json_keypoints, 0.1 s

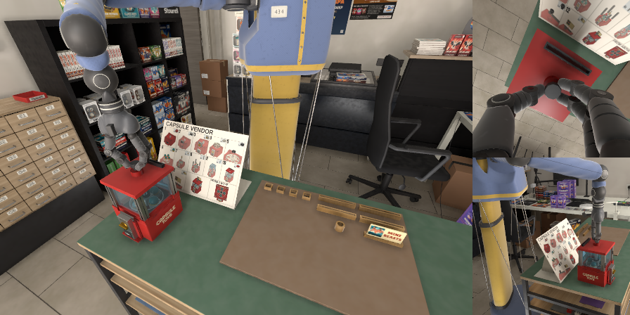R 678 -568 265, -1 2 -100, -2 100 2, 20, tips 0 -22 176, 15 21 178, -15 21 177. Base. Camera 1244 -208 650, -84 -4 -55, -3 100 -2
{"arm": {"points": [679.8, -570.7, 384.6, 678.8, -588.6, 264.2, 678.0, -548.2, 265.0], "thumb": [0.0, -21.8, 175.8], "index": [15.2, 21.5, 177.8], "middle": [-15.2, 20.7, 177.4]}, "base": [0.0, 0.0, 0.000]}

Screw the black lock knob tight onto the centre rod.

{"arm": {"points": [676.7, -571.6, 385.8, 671.4, -580.0, 265.5, 681.0, -556.5, 266.1], "thumb": [0.0, -3.7, 168.5], "index": [15.2, 6.0, 171.9], "middle": [-15.2, 6.6, 172.3]}}
